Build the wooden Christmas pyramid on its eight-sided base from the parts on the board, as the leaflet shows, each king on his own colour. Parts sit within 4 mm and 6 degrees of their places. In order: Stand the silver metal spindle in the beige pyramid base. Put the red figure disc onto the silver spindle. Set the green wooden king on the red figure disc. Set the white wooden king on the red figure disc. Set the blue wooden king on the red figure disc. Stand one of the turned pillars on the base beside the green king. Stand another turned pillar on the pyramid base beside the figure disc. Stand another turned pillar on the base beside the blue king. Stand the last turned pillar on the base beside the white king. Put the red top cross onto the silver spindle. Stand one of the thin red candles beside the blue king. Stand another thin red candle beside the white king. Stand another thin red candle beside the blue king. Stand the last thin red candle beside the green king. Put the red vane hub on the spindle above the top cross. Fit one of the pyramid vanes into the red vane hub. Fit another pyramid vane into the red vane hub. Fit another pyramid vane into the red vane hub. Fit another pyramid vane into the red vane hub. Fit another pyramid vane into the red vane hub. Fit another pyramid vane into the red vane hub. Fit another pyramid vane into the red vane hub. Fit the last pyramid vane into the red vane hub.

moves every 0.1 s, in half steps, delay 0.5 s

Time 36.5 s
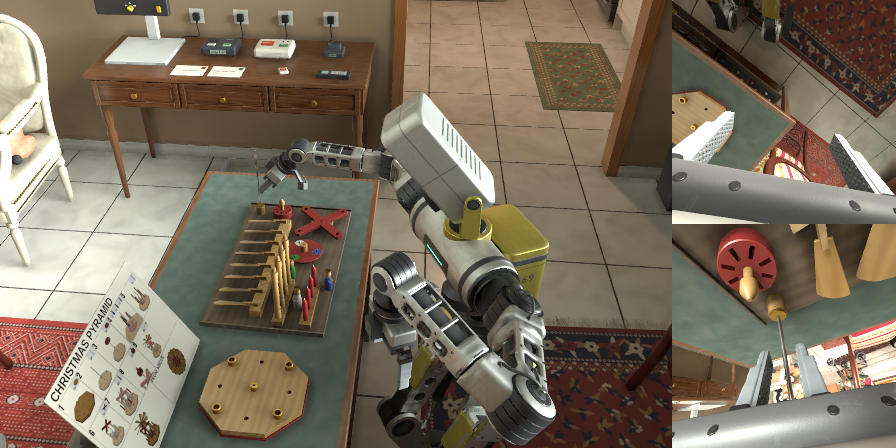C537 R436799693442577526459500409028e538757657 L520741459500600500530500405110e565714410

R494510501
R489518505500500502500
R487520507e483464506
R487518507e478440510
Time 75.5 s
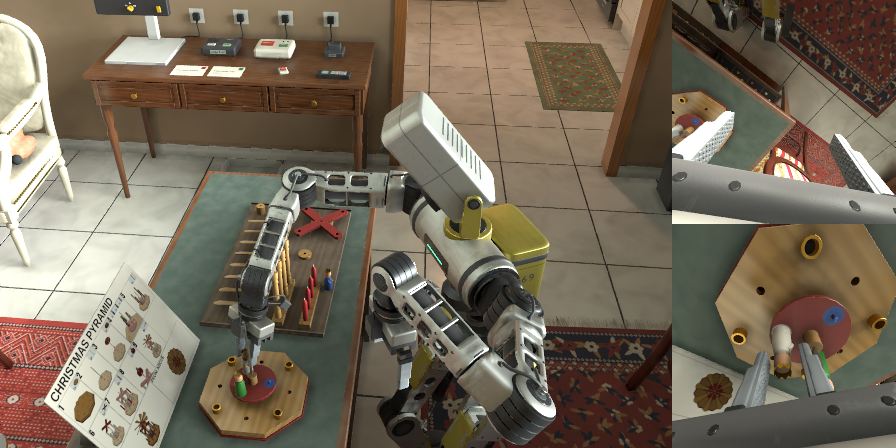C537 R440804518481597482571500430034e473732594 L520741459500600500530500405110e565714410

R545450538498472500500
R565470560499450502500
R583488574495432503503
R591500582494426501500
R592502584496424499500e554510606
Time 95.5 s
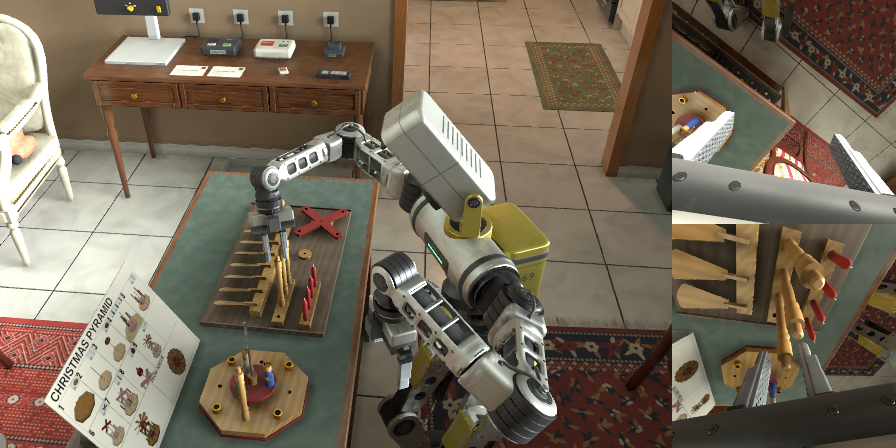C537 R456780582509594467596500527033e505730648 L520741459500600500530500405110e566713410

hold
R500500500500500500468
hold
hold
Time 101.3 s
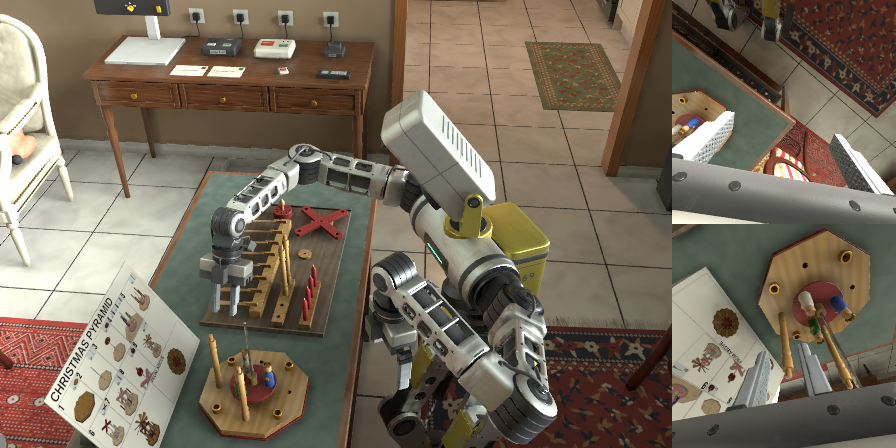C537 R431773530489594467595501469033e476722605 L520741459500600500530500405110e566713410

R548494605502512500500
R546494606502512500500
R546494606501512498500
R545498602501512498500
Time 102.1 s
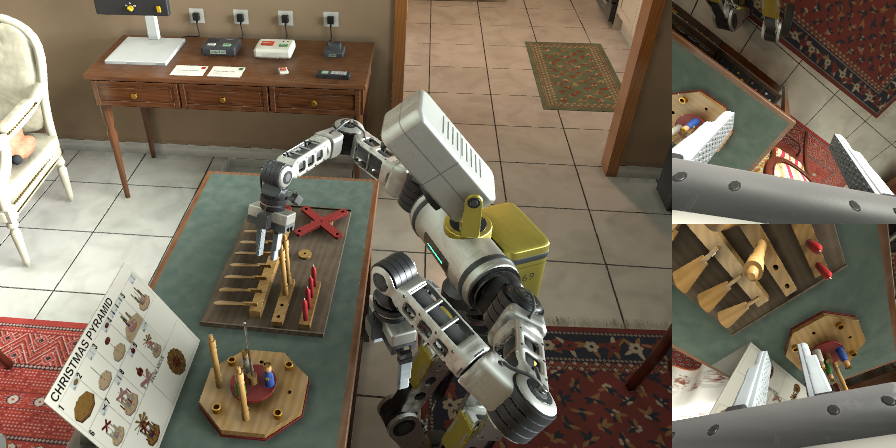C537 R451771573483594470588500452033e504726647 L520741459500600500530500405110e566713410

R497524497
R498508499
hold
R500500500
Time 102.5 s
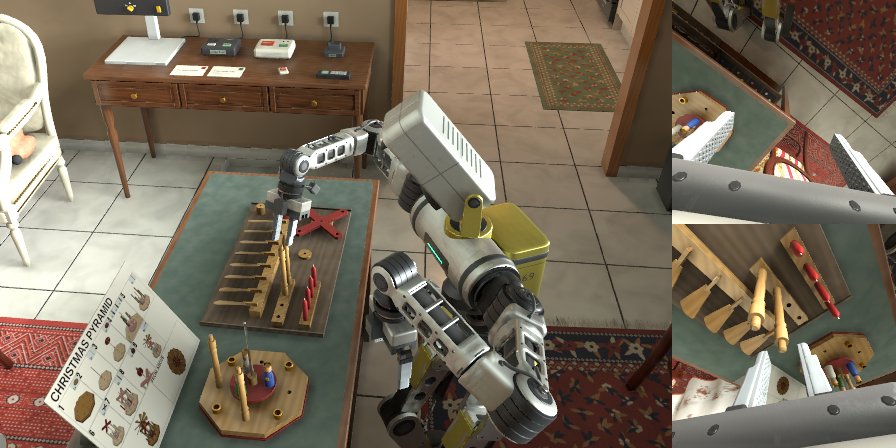C537 R460775593481594471583500444033e522733657 L520741459500600500530500405110e566713410

R500502498
R499512496
R496524493
R494526491
R494524493
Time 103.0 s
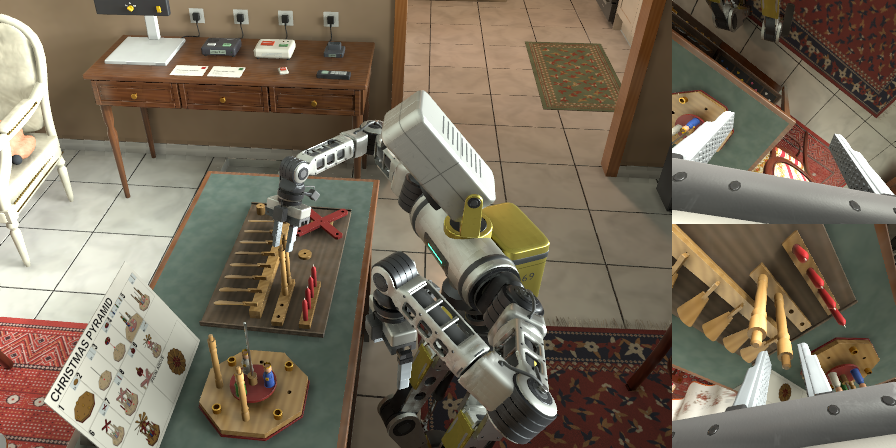C537 R459780593481594472583500444033e523733657 L520741459500600500530500405110e566713410

R499514494
R500504498
R500500500500500502500
R500500502500500502468
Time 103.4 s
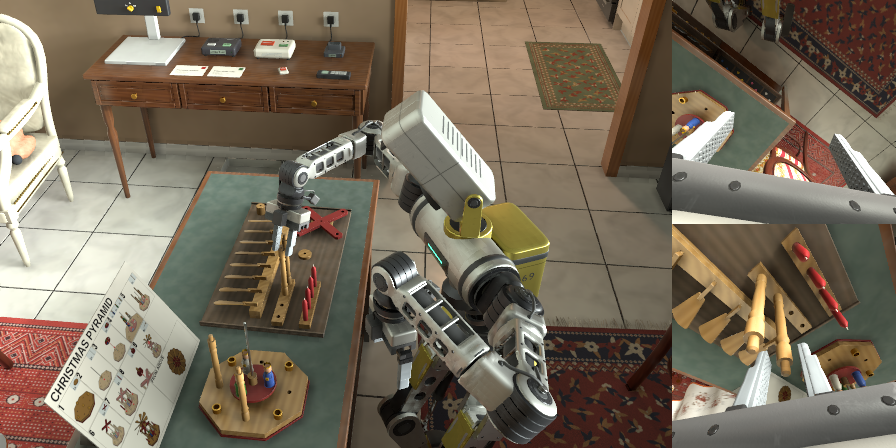C537 R459782592481594472583500444033e522733656 L520741459500600500530500405110e566713410

hold
R500500500
hold
hold
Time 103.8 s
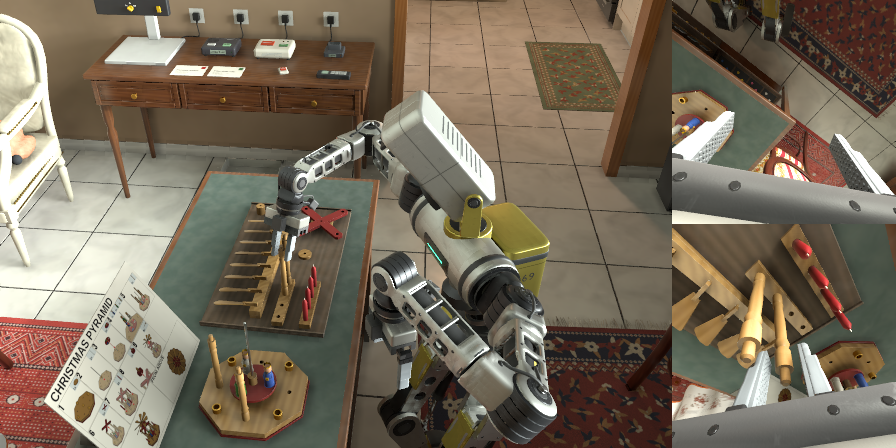C537 R458786591481594472583500444033e521733656 L520741459500600500530500405110e566713410

hold
R500480500
R500458494
R502454467
R506460434500496500500
R507474407500494500500e435474465
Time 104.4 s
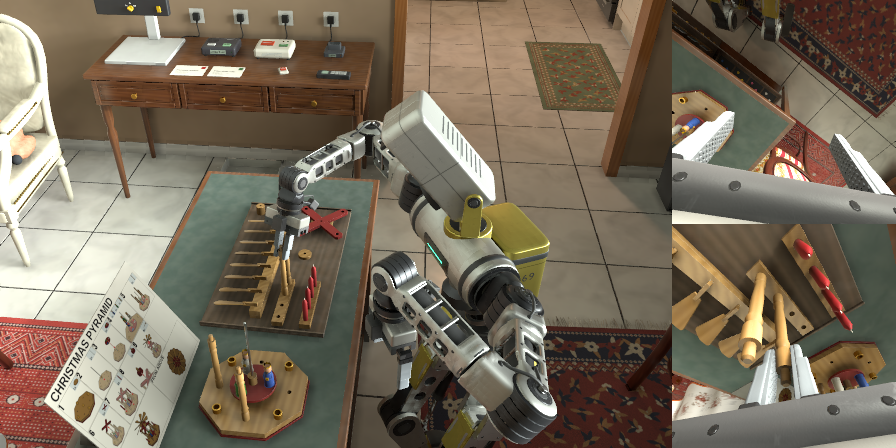C537 R458786591480594472583500444017e521733656 L520741459500600500530500405110e566713410

R509486390500494500500e423468456
R509492384500494500500
R509494384498492499500
R509492384498492500500
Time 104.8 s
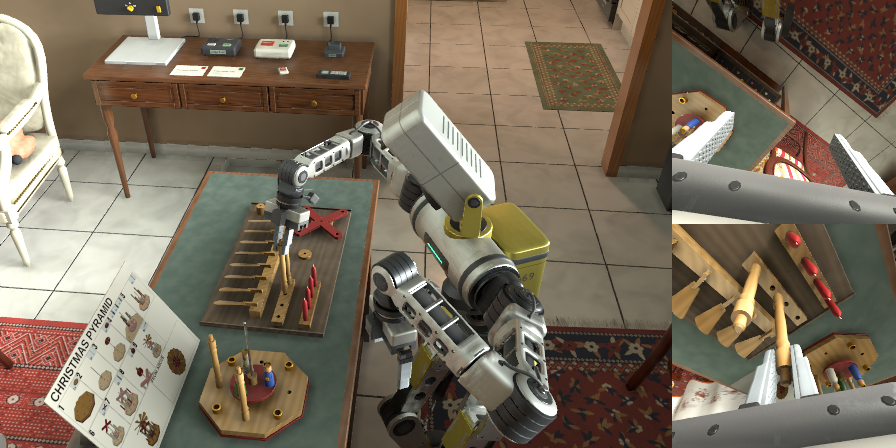C537 R458778586481594472583500444017e519732655 L520741459500600500530500405110e566713410

R509492384498494500500e426472412
R509492384500494500500e432472406
R509490384500492500500e442474401
R511492383498492500500e451480397
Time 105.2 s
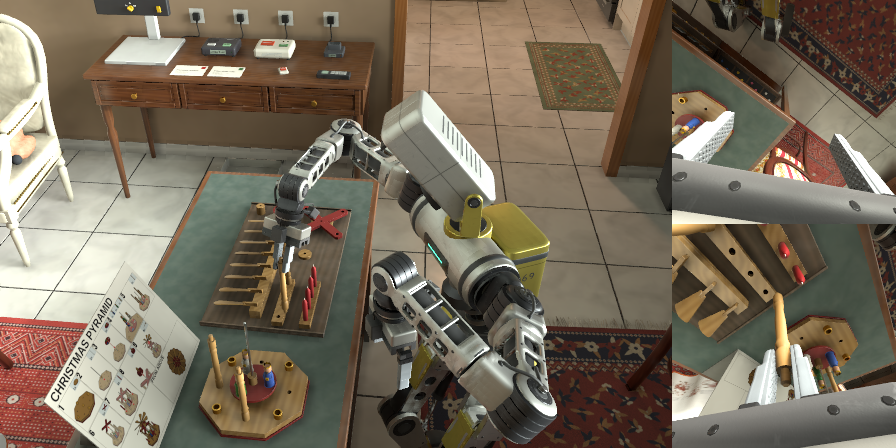C537 R460775562482594472586500448017e502726645 L520741459500600500530500405110e566713410

R510492386498494500500e461484396
R509498390498494500500e470492398
R509506400498494500500e479496404
R506520434
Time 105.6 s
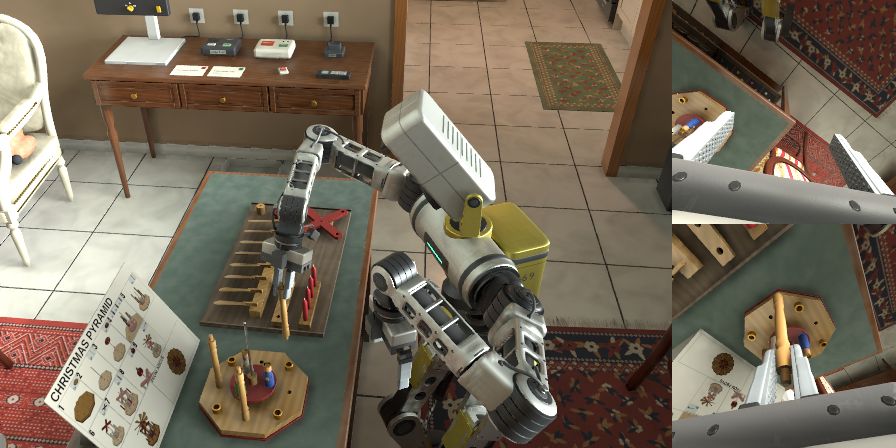C537 R462773540484594471588500452017e485720626 L520741459500600500530500405110e566713410

R501532471500498500500
R498524492
hold
hold
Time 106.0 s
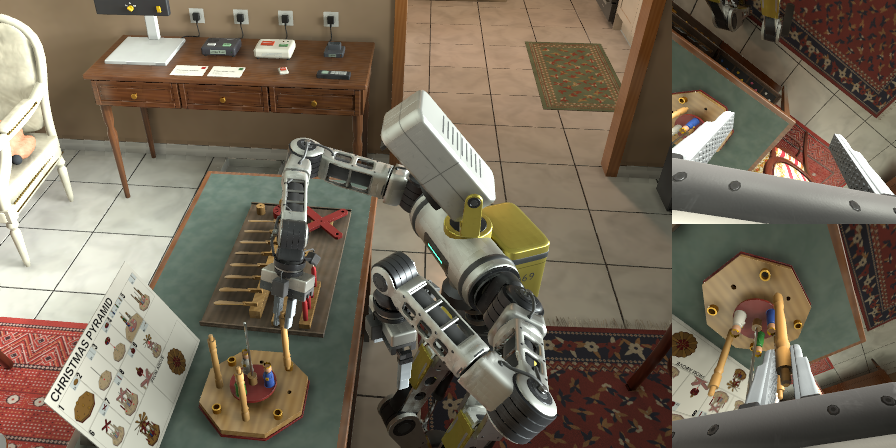C537 R464772514486594470590500457017e476717603 L520741459500600500530500405110e566713410

R500500502
hold
hold
R500514502
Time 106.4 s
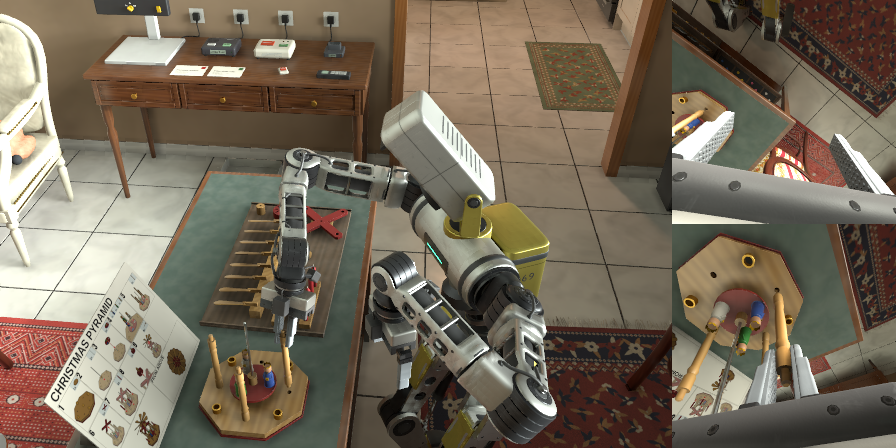C537 R465777505486594469591500459017e474718594 L520741459500600500530500405110e566713410

R500526502
R500524502
R500516500
R500514500
R500516500
R500518500
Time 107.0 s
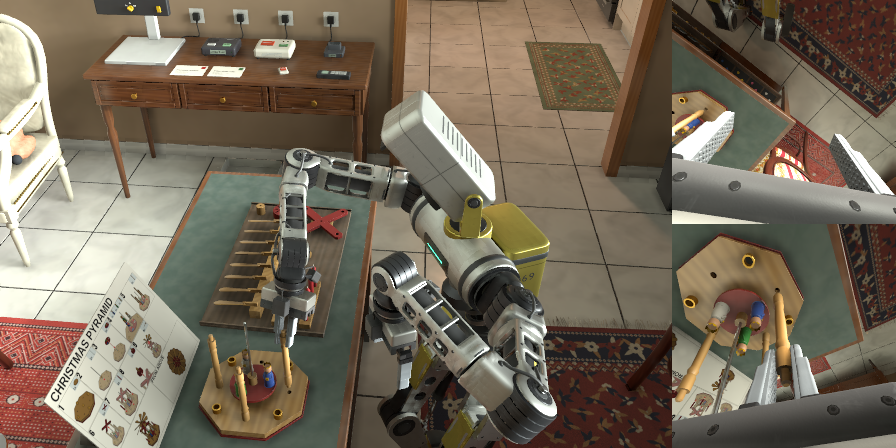C537 R465778505486594469591500459017e474719594 L520741459500600500530500405110e566713410

R500518500
hold
R500504500
hold
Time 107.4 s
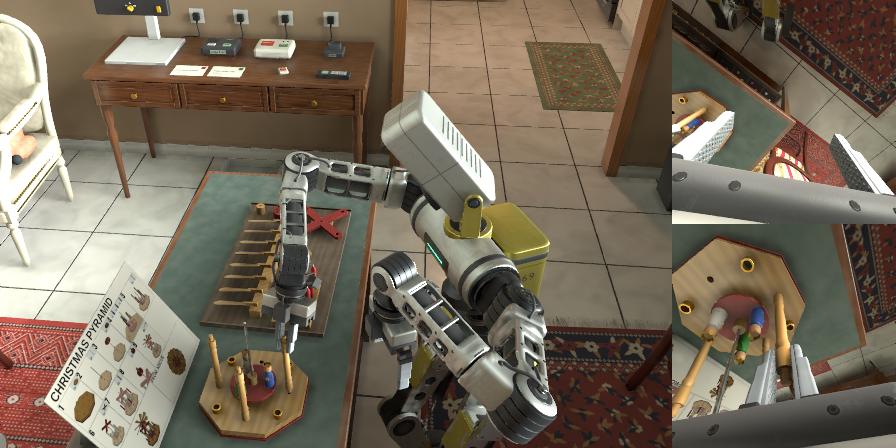C537 R465783505486594469591500459017e474721594 L520741459500600500530500405110e566713410

hold
R500502500500500500516
hold
R500500500
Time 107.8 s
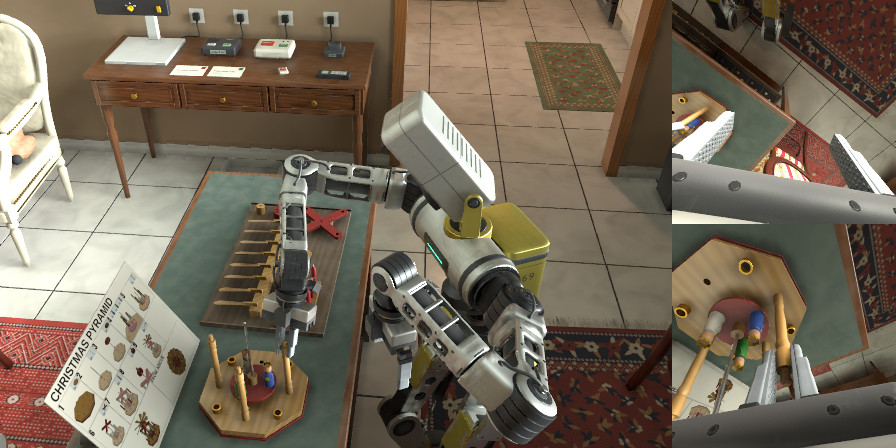C537 R465786505486594469591500459017e473723594 L520741459500600500530500405110e566713410

hold
hold
hold
hold
R504478507
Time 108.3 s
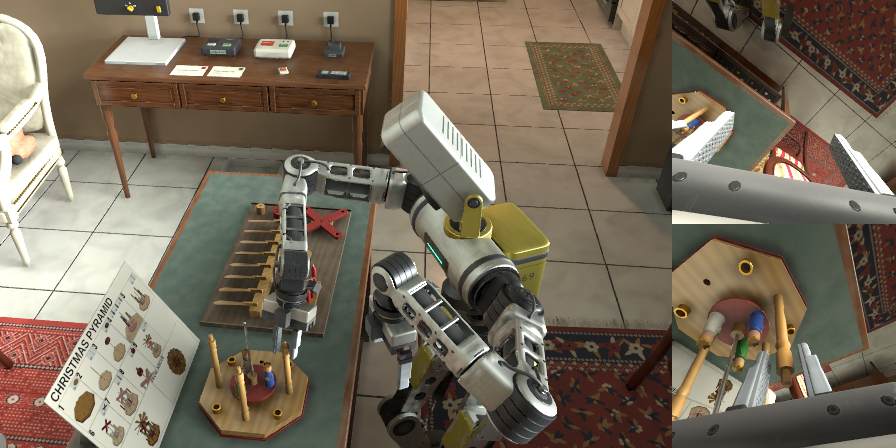C537 R465786505486594469591500459033e473723594 L520741459500600500530500405110e566713410

R506456517
R508446537
R505448559e516472562
R500464589e525482589
R496484613e536500608
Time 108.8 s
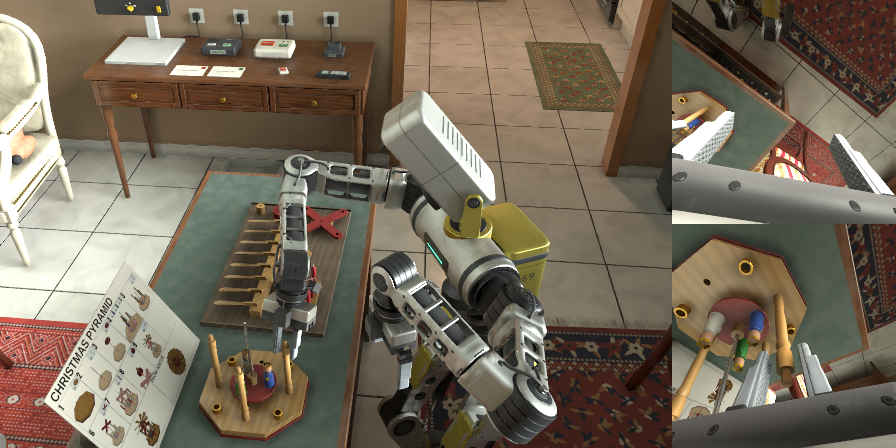C537 R465786505486594469591500459033e473723594 L520741459500600500530500405110e566713410

R495494623
R495496623
R495496623
R495496623
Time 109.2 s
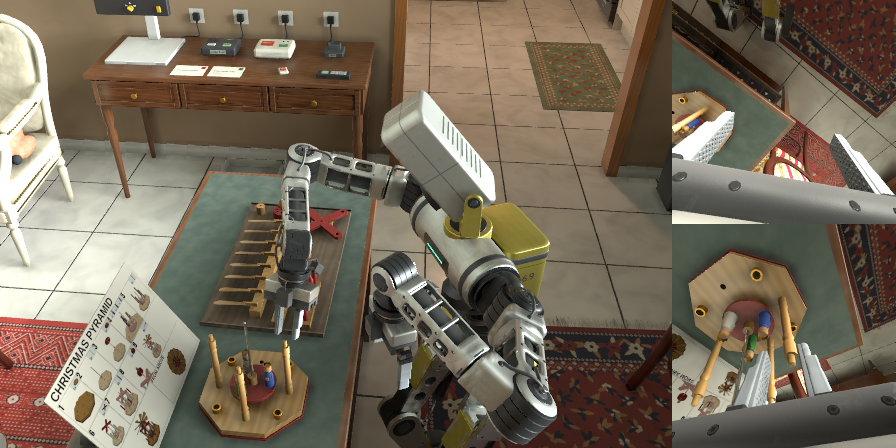C537 R466775513486594469591500459033e476718602 L520741459500600500530500405110e566713410

R493494624
R493494624
R493496624
R493496624
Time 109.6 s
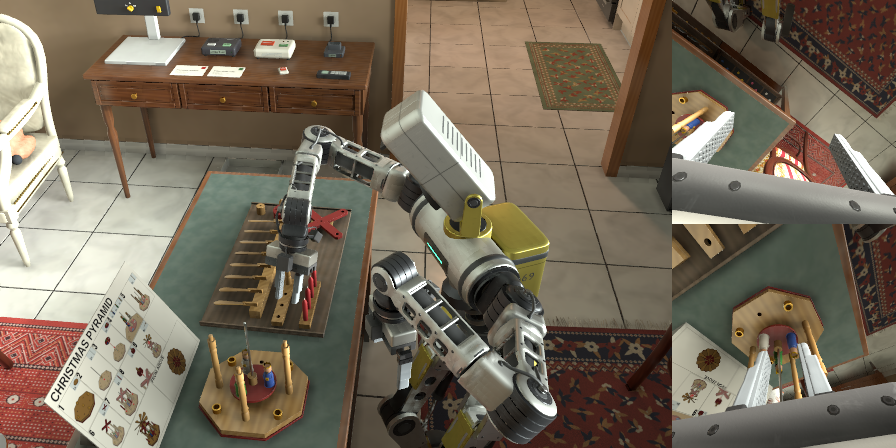C537 R465772539486594468591500458033e486720627 L520741459500600500530500405110e566713410

R493496624
R494498621
R491514610
R490534589e547522513 Le498500500
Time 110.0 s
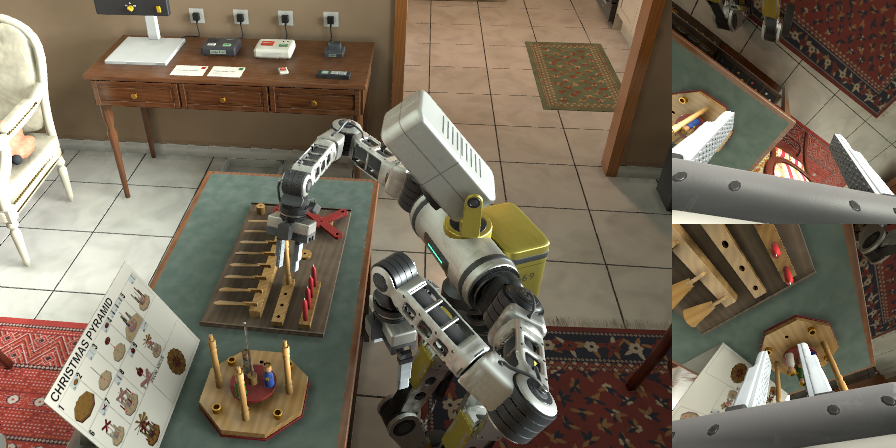C537 R464771566486594468591500459033e505727647 L520741459500600500530500405110e566713410

R490546548
R490544509
R495530497
hold
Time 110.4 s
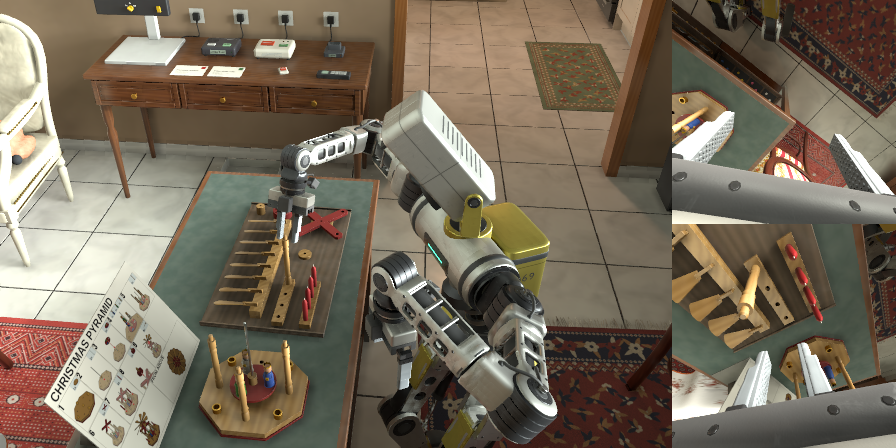C537 R463770593486594468591500459033e524733657 L520741459500600500530500405110e566713410

R500500500
hold
R500502498
R499512494
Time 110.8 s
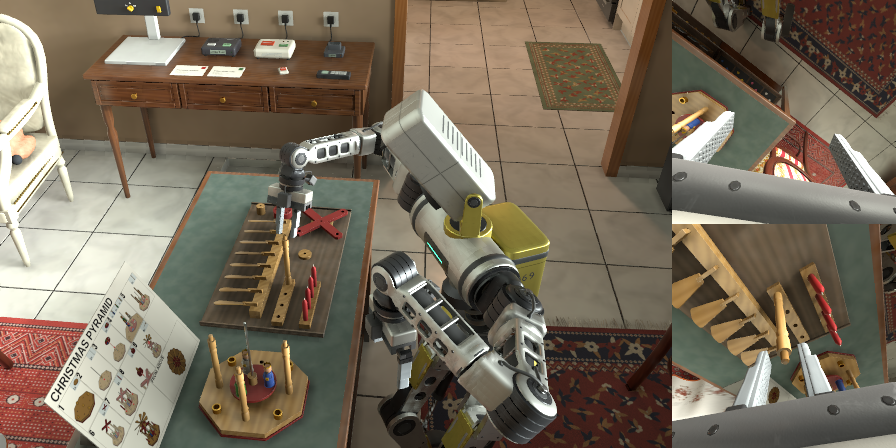C537 R461779604486594468591499459033e530736659 L520741459500600500530500405110e566713410

R496524491
R496526491
R496524493
R499514494
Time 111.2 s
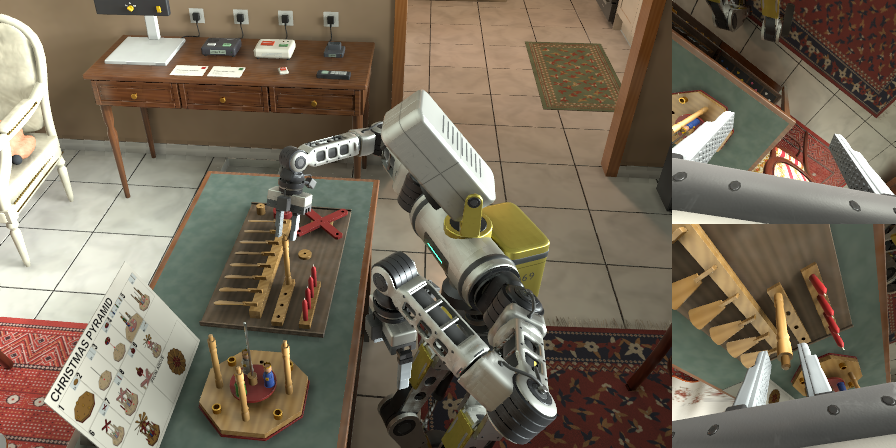C537 R461780604486594469591500459033e530736659 L520741459500600500530500405110e565713410

hold
R500500500
R500500500500500500468
hold
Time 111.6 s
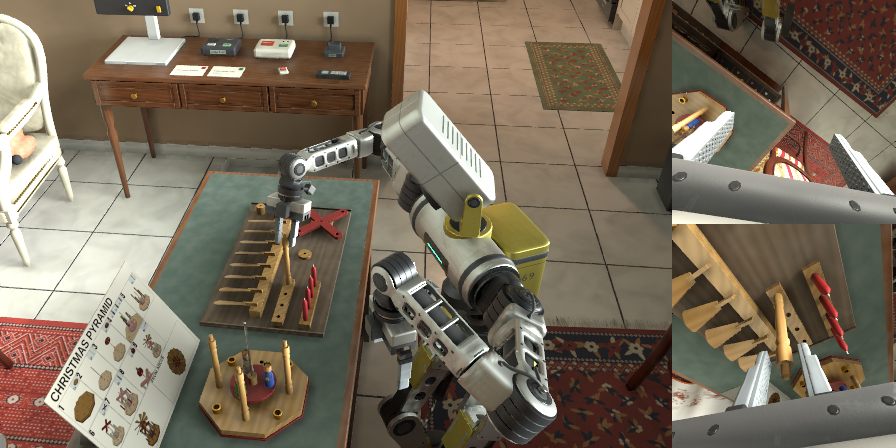C537 R460785602486594469591500459033e529735658 L520741459500600500530500405110e565713410

hold
hold
hold
hold
R500478500
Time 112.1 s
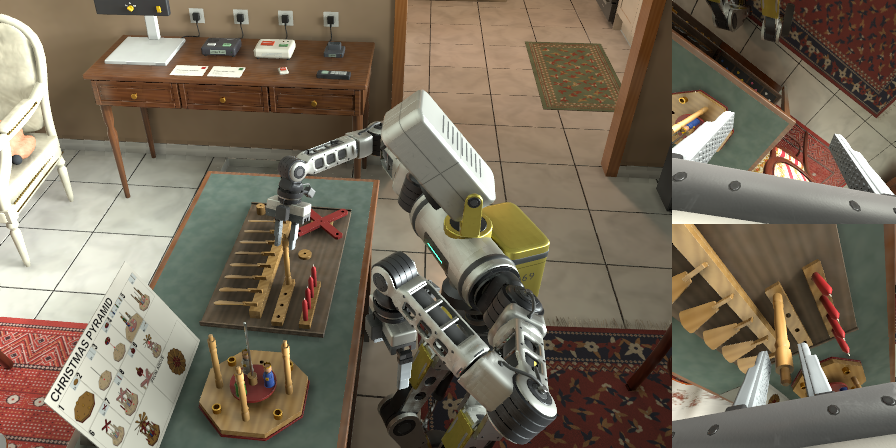C537 R460786602486594469591500459033e528735658 L520741459500600500530500405110e565713410

R499458496
R493454467
R487460433
R482474407
R482486391
